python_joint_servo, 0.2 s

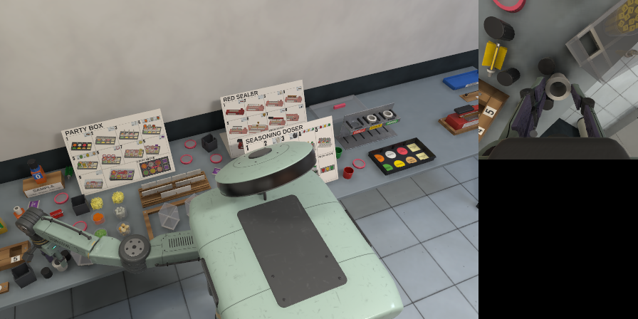R joints -90 94 86 42 -89 -96 100, 477 648 845, 0 0 -100, -79 -61 0, 46. Torso joints 611. Base. Camera -412 278 2107, 64 -25 -72, -36 -93 0
arm.servo_j([-1.569, 1.637, 1.493, 0.736, -1.557, -1.672, 1.744])
arm.gripper.move(0.046)
torso.move(0.611)
base.move(0.000, 0.000, 0.000)

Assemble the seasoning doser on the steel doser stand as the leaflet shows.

arm.servo_j([-1.554, 1.688, 1.514, 0.701, -1.602, -1.698, 1.759])
arm.gripper.move(0.044)
